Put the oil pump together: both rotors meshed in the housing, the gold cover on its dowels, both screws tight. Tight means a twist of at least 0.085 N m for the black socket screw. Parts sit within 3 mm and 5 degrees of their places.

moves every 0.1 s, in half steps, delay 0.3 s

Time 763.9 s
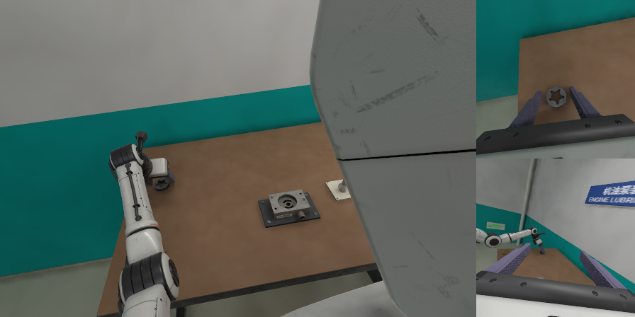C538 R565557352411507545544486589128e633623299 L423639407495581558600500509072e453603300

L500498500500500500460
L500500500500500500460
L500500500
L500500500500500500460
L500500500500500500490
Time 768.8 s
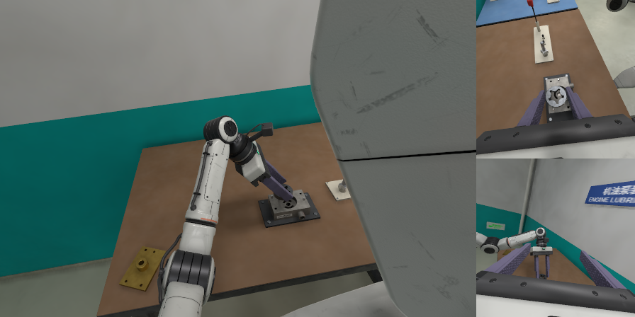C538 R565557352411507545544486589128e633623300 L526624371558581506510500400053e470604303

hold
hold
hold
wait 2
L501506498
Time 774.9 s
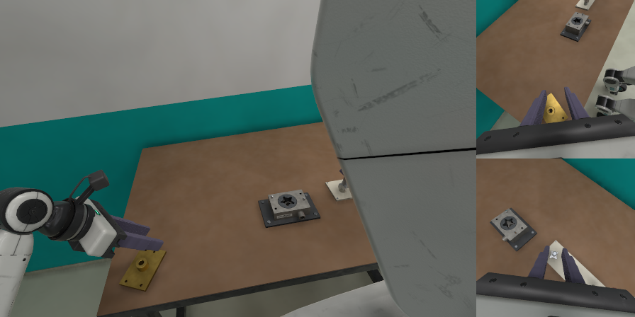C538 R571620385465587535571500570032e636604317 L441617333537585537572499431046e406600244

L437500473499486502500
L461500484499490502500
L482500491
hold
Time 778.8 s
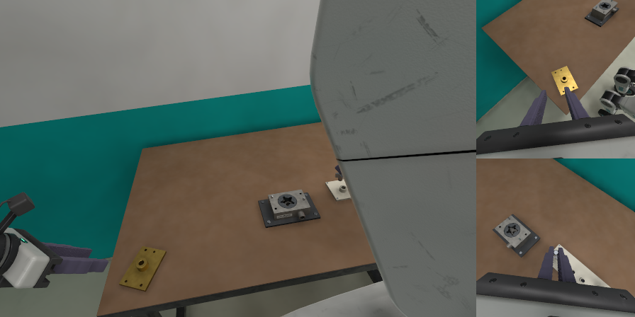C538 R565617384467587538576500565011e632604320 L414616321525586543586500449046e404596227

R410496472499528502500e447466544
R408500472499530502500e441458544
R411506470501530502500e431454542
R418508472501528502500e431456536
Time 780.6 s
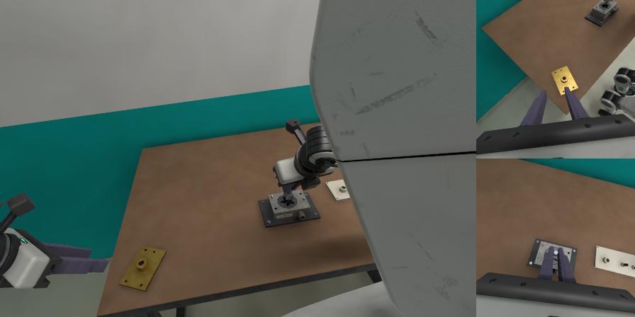C538 R526621372488586549597499525011e605587338 L413616321526586543586500449046e404596227

R500522500
R500520500
R500514500
hold
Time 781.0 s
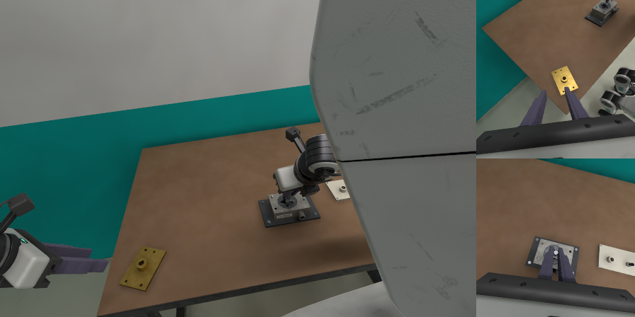C538 R526626372488586549597499525011e606589337 L413616321526586543586500449046e404596227

hold
R500500500500500500517
hold
hold
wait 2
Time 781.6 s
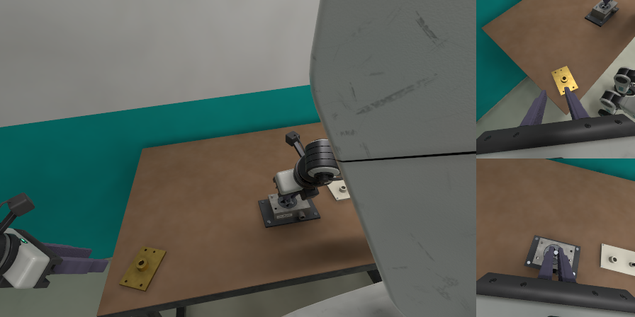C538 R526628372488586549597500525011e607591336 L413616321526586543586500449046e404596227

hold
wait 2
R500484500 L509506506
R504466501 L522516512
R515446504 L540528523502500499500
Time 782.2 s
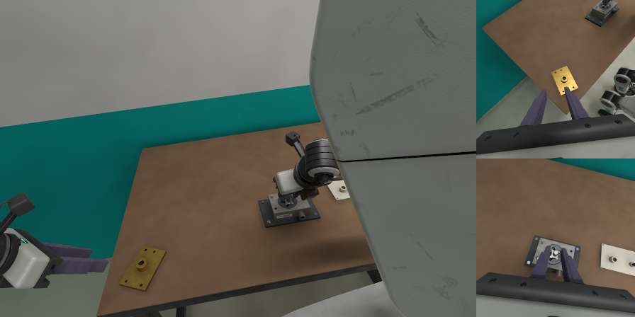C538 R526629372488586549597499525028e607591336 L413616321526586543586500449046e404596227

R534434511500500500496 L554538531505500497500
R568450518 L559544534505500497500e517540515
R594476527 L556542531505500497500
R606494530498500499506 L538536520505500497500
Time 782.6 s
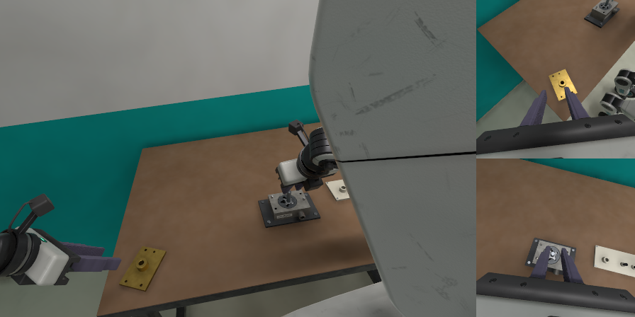C538 R527622372488586549597500525028e607588337 L418620324526586544586500449046e404598228

R606496528 L516530508
R604498527 L504518501
R606502528500500500500
R608504530
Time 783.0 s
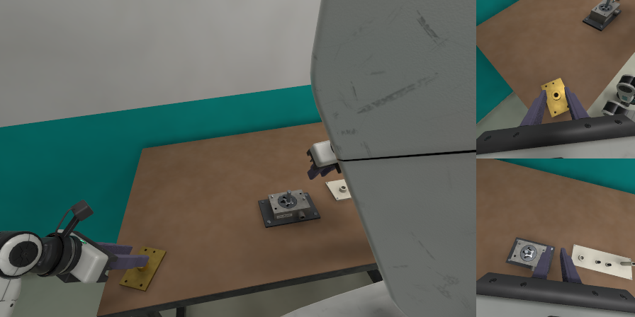C538 R549615378488586549597500525024e623584333 L430630330528584547586500449046e408605231

R606506530
R598512528
R585520522
R552528514
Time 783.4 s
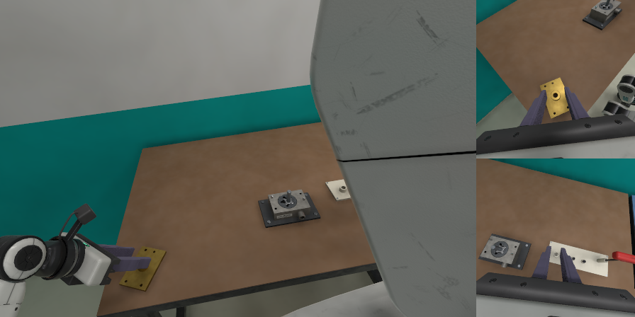C538 R572615384487586549597500525024e642583322 L430631330528584547586500449046e408606230

R517532505
R502522501
hold
hold
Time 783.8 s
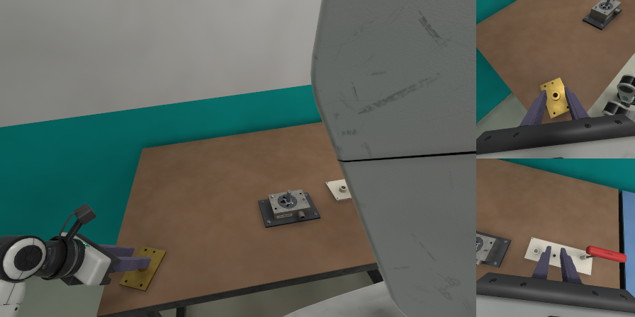C538 R587619388487586549597500525024e653581311 L430631330528584547586500449046e408606230

hold
L499508504
L500516506
L500524506
L501530504
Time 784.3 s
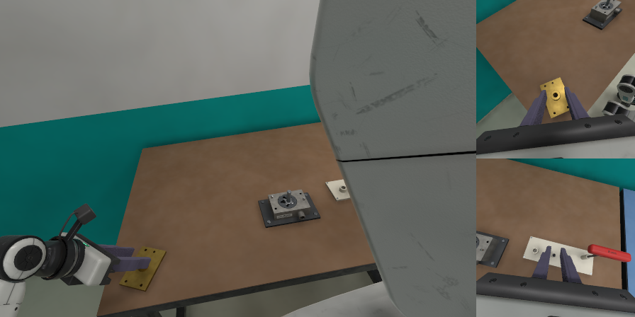C538 R587622388488586549597500525024e653582311 L430631330528584547586500449046e408606230

L501528502
L500520500
L498510499
hold
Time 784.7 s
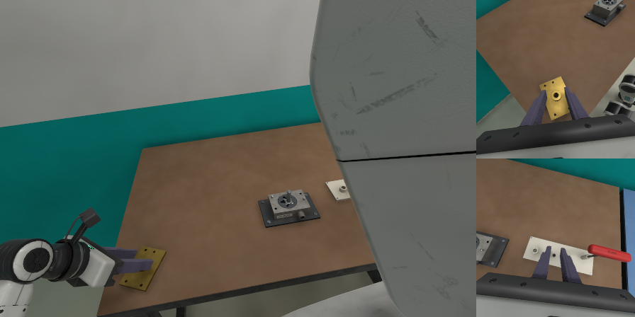C538 R587622388488586549597500525024e653582311 L430636331528584547586500449046e410608230

L500500500
L500500500500500500460
L500500500500500500460
L500500500500500500460
L500500500500500500460
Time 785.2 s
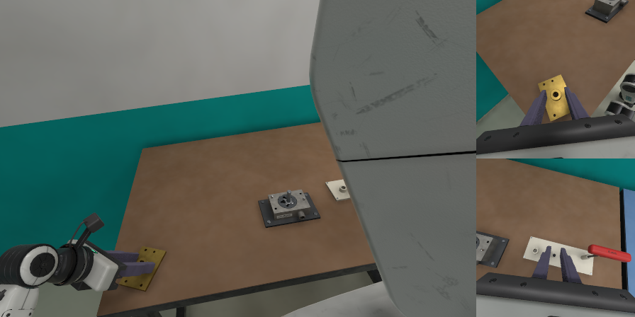C538 R587622388488586549597500525024e653582311 L430639331528584547586500449046e410609230

hold
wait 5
L500488500
L502472501
L505452503
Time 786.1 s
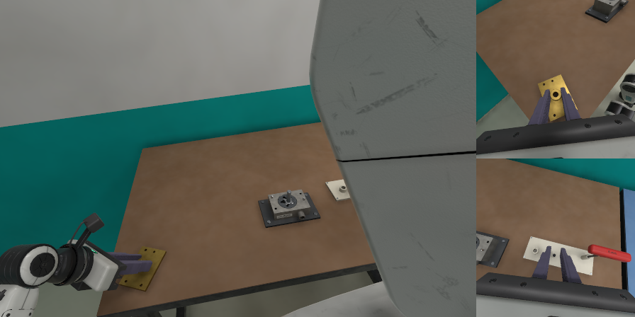C538 R587622388488586549597500525024e653582311 L430639331528584547586500449027e410609230

L509440504500504500500
L517436506500506500500
L523438508500508500500
L521454508500508500500
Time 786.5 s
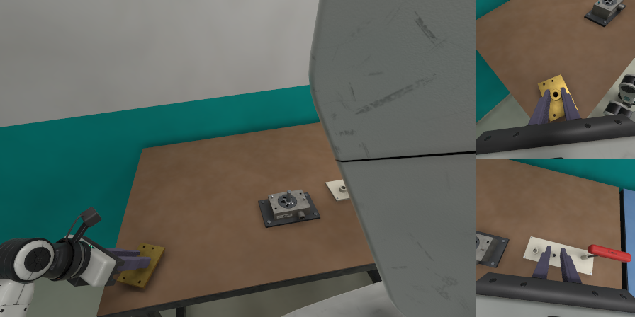C538 R587622388488586549597500525024e653582311 L430633332528584547586500450027e409607231

L517472506500506500500
L509488504
L504496501
hold
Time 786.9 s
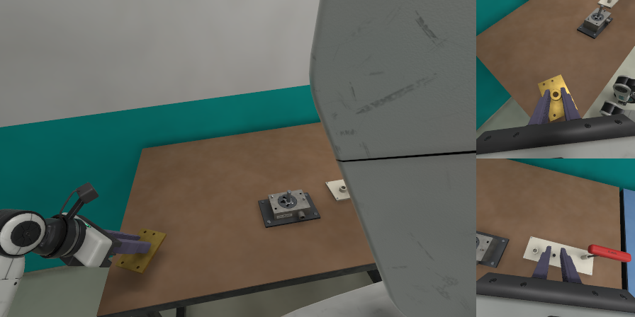C538 R587622388488586549597500525024e653582311 L434621333530584545584500445027e406603239

L500498500
hold
L502498501
L511490505502504501500
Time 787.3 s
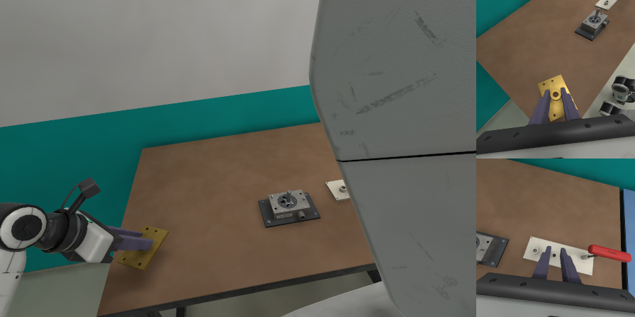C538 R587622388488586549597500525024e653582311 L435619334530584545583500444027e406602240

L524480510502508501500
L545472518500516500500
L566470525501522498500
L581476531501528498500
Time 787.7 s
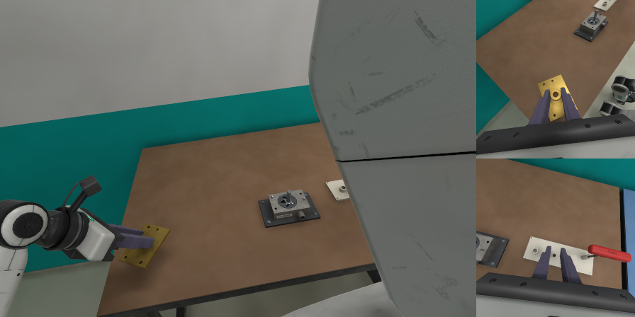C538 R587622388488586549597500525024e653582311 L436618334531584545582500443027e407602241

L590486536501530498500
L596490537502532501500
L598494538502532501500
L596496537500532500500
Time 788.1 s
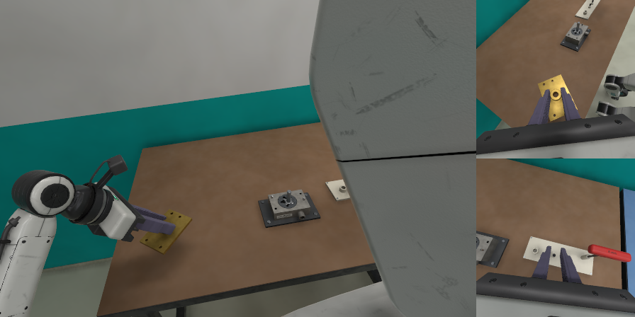C538 R587622388488586549597500525024e653582311 L450613339538584539572500431027e409602255

L594496537501532498500
L594496537502532499500
L596498536502532499500
L596500536502532501500
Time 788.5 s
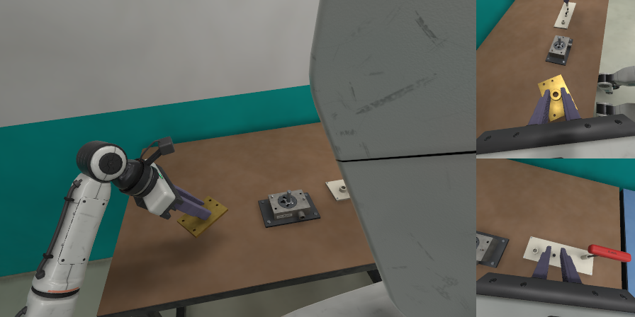C538 R587622388488586549597500525024e653582311 L473612349547584527551500414027e418602274

L594502537502530501500
L592502536501530498500
L592502536501532498500
L594502537502532499500
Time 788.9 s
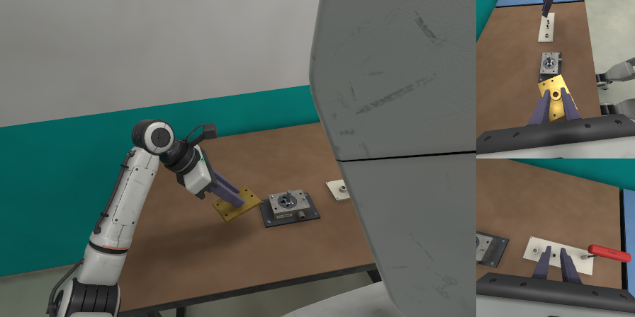C538 R587622388488586549597500525024e653582311 L494612357552584515527500404027e431600290

L592502536502530501500
L586504535502528501500
L574506532502524499500
L546514520502516499500
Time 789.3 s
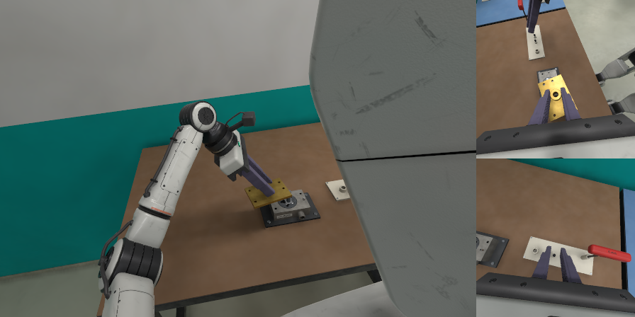C538 R587622388488586549597500525024e653582311 L515613364555584501503499400027e448593303

L518522509
L501516502
hold
hold
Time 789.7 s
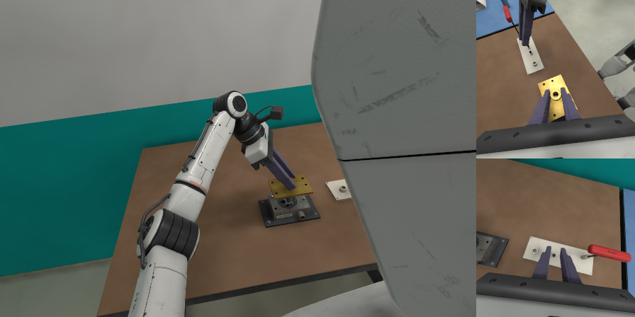C538 R587622388488586549597500525024e653582311 L528615370554584493487500401027e464585310

hold
L500500500
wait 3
L498504501
L498510501498500501500
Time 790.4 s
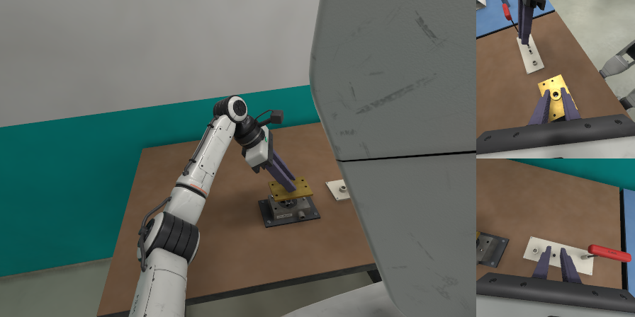C538 R587622388488586549597500525024e653582311 L528617370554584494488500401027e464586309

L498516501
L500518500
L500520500
L500520500
L500514500
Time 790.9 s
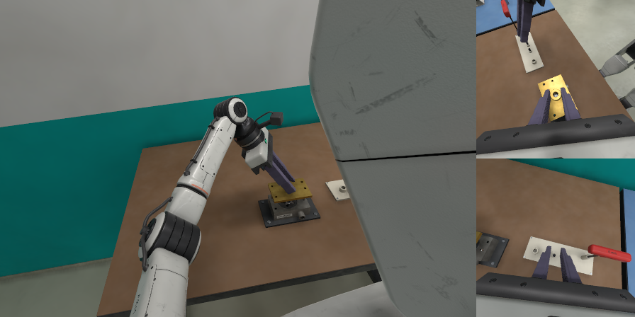C538 R587622388488586549597500525024e653582311 L528618370554584493488499401027e464587309

hold
hold
hold
L500508500
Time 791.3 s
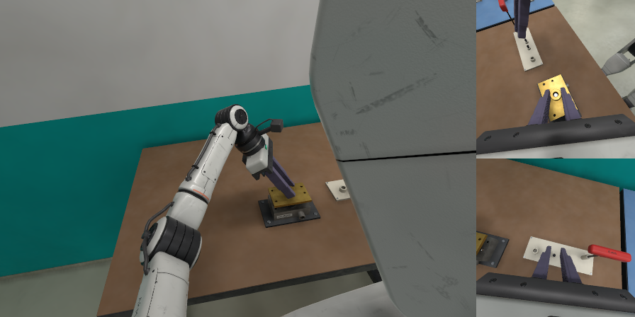C538 R587622388488586549597500525024e653582311 L528623370554584493488499401027e464589309

L500516500
L500520500
L500516500
L500516500
L500514500
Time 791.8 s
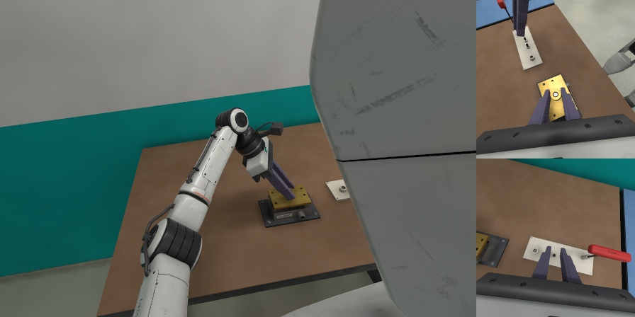C538 R587622388488586549597500525024e653582311 L528626370554584493488499401027e464590308

L500508500
hold
hold
L500502500500500500515
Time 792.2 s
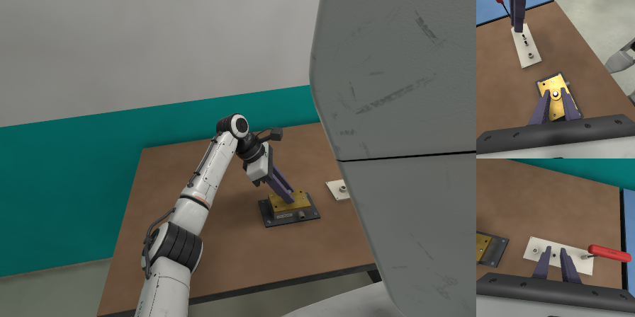C538 R587622388488586549597500525024e653582311 L528629370554584493488499401027e464592308

hold
hold
hold
hold
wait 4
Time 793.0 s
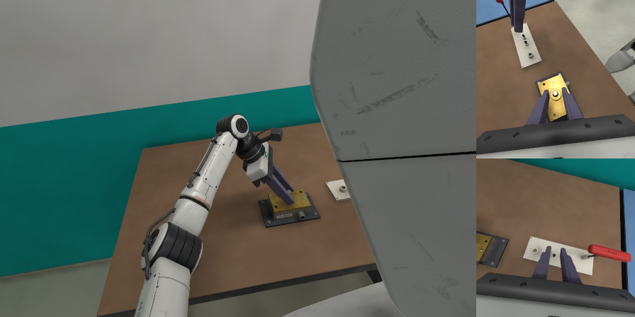C538 R587622388488586549597500525024e653582311 L528629370554584493488500401033e464592308

L500500500
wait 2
R500508500 L500484500
R500520500 L498466499
R500532500 L494438498
R500538500 L485420496500496500500
R500534500 L460422487500488500500e459480498
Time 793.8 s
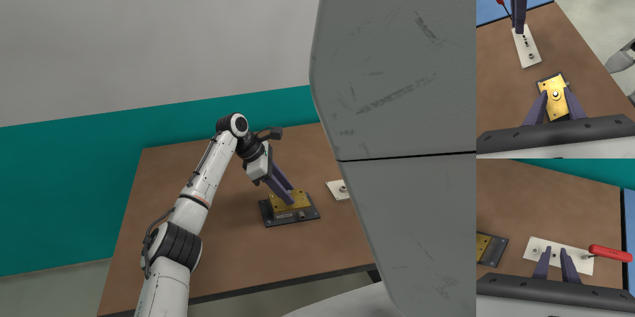C538 R587622388488586549597500525024e653582311 L528628370554584493488500401042e464592308

R500524500 L434436476500480500500e432500484
R500512500 L413458471500474500500e416516472
L403478468498470499500e402516458
R500500500 L399490467498470499500e402514449
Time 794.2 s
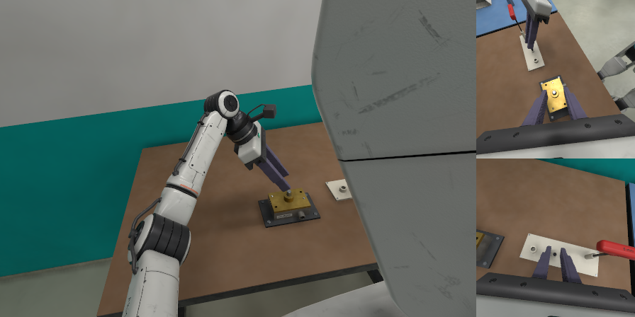C538 R587630388488586549597500525024e653584309 L524613369554584495492500400042e460586309

L397492467498470499500
L397492467498470499500e416508441
L397492467498470499500e414494434
L397492467498470501500
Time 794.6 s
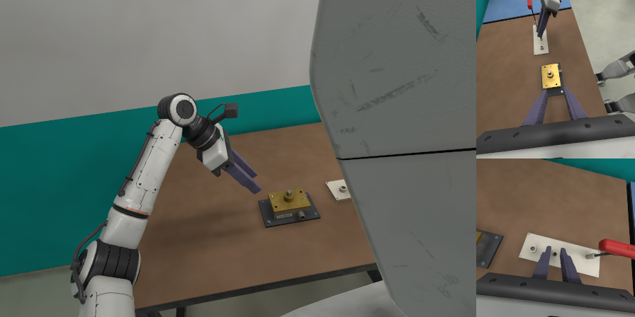C538 R587631388487586549597500525024e654584309 L500606361553584509517501401042e440589300

L397492467498470501500
L399492467498470499500
L397490467500470500500
L397490467499470502500
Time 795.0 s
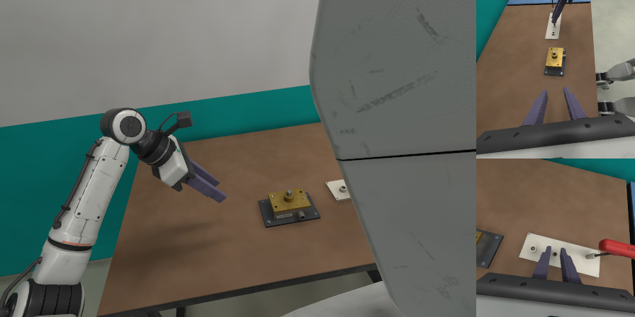C538 R587631388487586549597500525024e654584309 L478604354549584521539500408042e422590286

L397492467498470501500
L403492468498472499500
L410492472500474500500
L433494478499480502500
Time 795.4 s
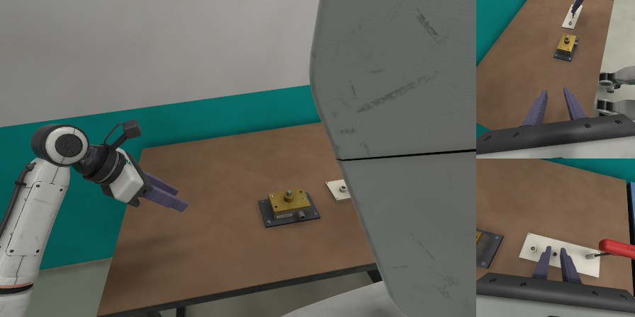C538 R587631388487586549597500525024e654584309 L455602347543584532560500420042e410590270

L458496485498488501500
L479498492498494501500
L492500498500498500500
hold
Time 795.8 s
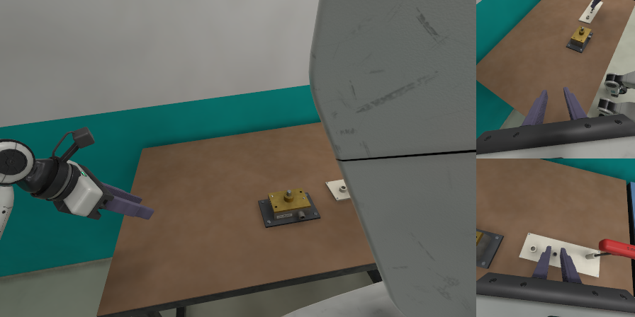C538 R587631388487586549597500525024e654584309 L438600341537584539573500431042e404587256

hold
hold
R499510502
R499520504
R499526504498498499500
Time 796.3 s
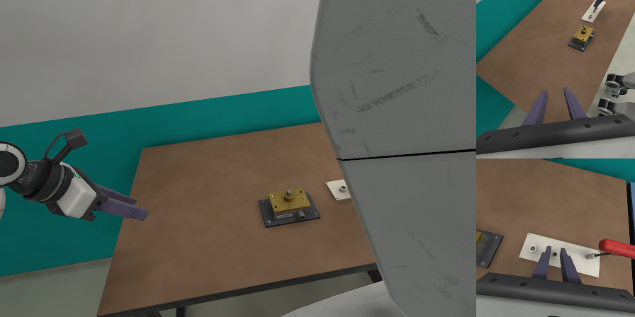C538 R587631388488586549597500525024e653584309 L436600341536585539574500432042e403587254

R499524502
R500514500
hold
R500500500
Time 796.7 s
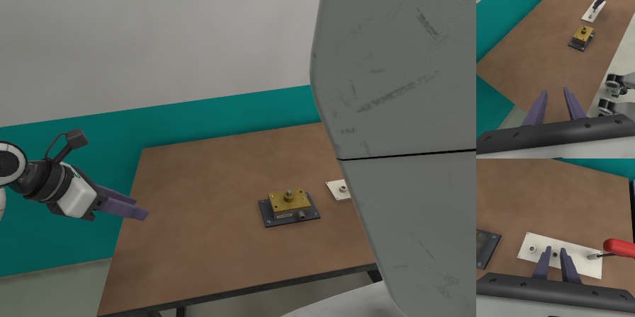C538 R587634389487587548597500526024e653585309 L436600341536585539574500432042e403587254

R500500500500500500476
hold
hold
hold
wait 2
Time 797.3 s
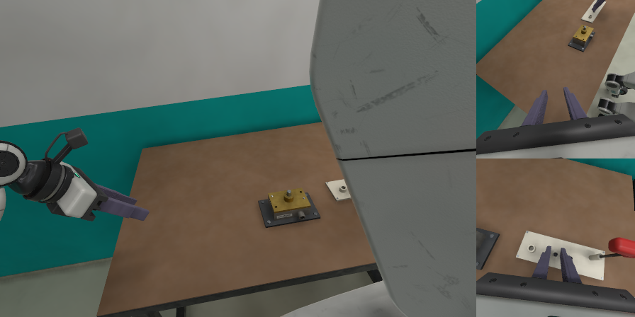C538 R587636389487587548597500526024e653585309 L436600341536585539574500432042e403587254

hold
hold
R500490500
R500476500
R498458499
